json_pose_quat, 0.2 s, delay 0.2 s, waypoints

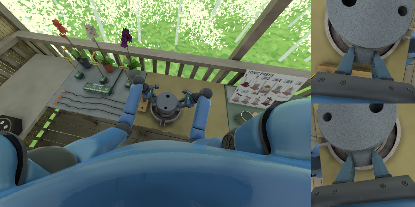R 438 -234 891, 16 50 -85, 95 -31 0, 40. L 503 -38 889, -14 -42 -90, -95 32 0, 40. Base. Camera 98 -8 1614, 45 -5 -89, -11 -99 0
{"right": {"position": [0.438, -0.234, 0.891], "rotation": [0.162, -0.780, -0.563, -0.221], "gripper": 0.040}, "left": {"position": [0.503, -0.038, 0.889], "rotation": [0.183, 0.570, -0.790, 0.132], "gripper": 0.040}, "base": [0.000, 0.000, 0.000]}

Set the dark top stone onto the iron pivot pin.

{"right": {"position": [0.435, -0.235, 0.887], "rotation": [0.161, -0.779, -0.564, -0.221], "gripper": 0.000}, "left": {"position": [0.501, -0.037, 0.885], "rotation": [0.180, 0.574, -0.788, 0.133], "gripper": 0.030}}
